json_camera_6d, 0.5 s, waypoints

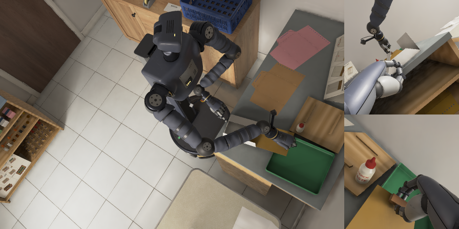R 626 155 1524, 40 41 82, 82 24 -52, 15, tips 15 32 124, 24 62 125, 6 62 126, -10 43 56, -22 42 50. L 315 12 1771, 59 64 49, -40 -30 87, 0, tips 32 -78 95, 29 -110 121, 6 -40 64, -10 -37 59, -22 -37 55. Base. Camera 2454, -25 -35 -90
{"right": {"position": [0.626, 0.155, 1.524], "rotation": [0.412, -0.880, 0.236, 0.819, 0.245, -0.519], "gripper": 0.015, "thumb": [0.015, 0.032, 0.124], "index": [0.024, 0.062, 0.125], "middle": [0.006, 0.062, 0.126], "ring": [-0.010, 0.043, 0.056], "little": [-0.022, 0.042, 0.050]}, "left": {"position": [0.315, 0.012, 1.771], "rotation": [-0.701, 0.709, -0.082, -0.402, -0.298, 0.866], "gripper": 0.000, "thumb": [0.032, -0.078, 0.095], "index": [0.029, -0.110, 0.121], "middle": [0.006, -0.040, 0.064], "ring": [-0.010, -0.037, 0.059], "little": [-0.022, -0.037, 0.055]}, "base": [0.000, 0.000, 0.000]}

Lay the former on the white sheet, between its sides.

{"right": {"position": [0.613, 0.142, 1.537], "rotation": [0.384, -0.888, 0.252, 0.834, 0.216, -0.508], "gripper": 0.000, "thumb": [0.015, 0.049, 0.118], "index": [0.023, 0.054, 0.123], "middle": [0.006, 0.054, 0.122], "ring": [-0.010, 0.044, 0.055], "little": [-0.022, 0.041, 0.051]}, "left": {"position": [0.315, 0.012, 1.771], "rotation": [-0.701, 0.709, -0.082, -0.402, -0.297, 0.866], "gripper": 0.000, "thumb": [0.033, -0.078, 0.095], "index": [0.029, -0.110, 0.122], "middle": [0.006, -0.040, 0.064], "ring": [-0.010, -0.037, 0.058], "little": [-0.022, -0.037, 0.054]}, "base": [0.000, 0.000, 0.000]}
